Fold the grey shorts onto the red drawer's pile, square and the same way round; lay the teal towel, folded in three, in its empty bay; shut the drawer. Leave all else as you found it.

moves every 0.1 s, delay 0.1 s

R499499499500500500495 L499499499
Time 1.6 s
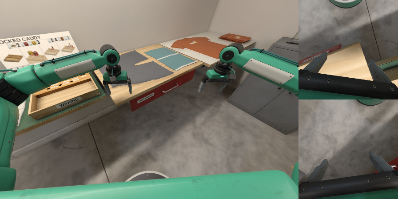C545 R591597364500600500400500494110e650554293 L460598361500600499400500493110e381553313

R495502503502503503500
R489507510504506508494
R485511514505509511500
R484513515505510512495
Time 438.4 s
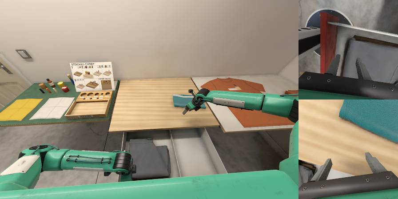C545 R582661380490597520588500547094e642566304 L475687276505600492493509599042e380622280

R519503550504515501503e482507519
R518504550504515500500
R517505548504515500504
R515507546504515500500
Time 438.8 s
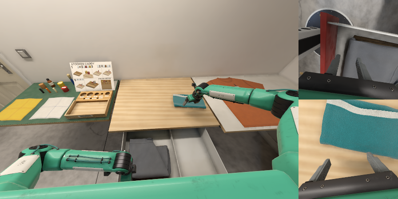C545 R590662402493596527596499526101e634568311 L475686276505600492493509599042e380622280

R515508543504515501503
R513509538504515501500
R511512533504515500500
R508523527503512500500
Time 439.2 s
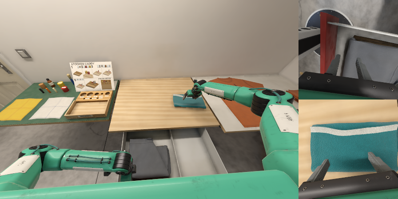C545 R596666419498595532600500505104e624574319 L475686276505600492493509599042e380622280

R505531521502508500500
R502523511500504499500
R500508503
hold
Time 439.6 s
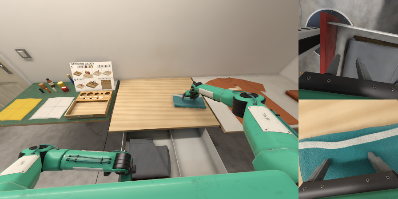C545 R598676427502594533600500494104e611584325 L475686276505600491493509599042e380622280

R499499497501500500500
R499499498
hold
hold
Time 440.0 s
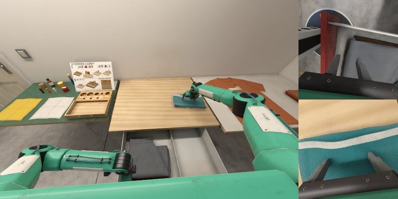C545 R598676427502594534600500494104e611584325 L475686276505600491493509599042e380622280

hold
R499497499
hold
hold
hold
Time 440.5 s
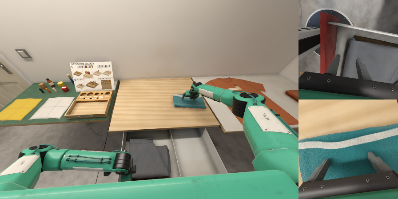C545 R598676427502594534600500494104e611584325 L475686276505600492493509599042e380622280

R499503498
R500507498
R500508498
R500506498
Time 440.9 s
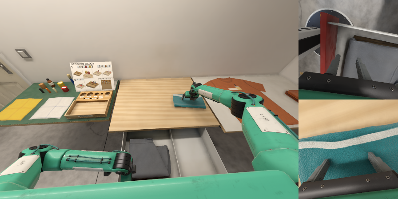C545 R598678427502594534600500494104e611585325 L475686276505600492493509599042e380622280

R500505498
R500505498
R500505498
hold
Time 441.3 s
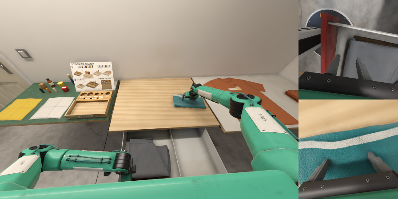C545 R598679428502594534600500494104e610586326 L475686276505600492493509599042e380622281

hold
R499503495500495500500
R497502491500489500500
R496502489499486500500
R494502489499486500500
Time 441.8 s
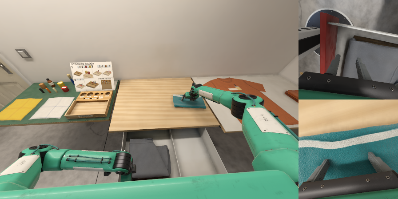C545 R598678426500594535600500501104e612586324 L475686276505600491493509599042e380622280

R494502488500486500500
R494502488500486500500
R495502488499486500500
R495503488499485500500
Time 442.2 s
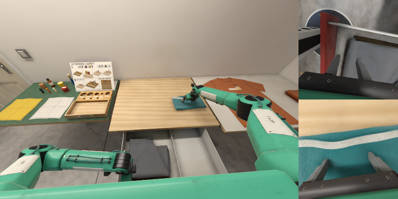C545 R596678423493594534598500520104e617585322 L475686276505600492493509599042e380622280

R494503488500485500500
R494502487500485500500
R494503487499484500500
R494503487499484500500
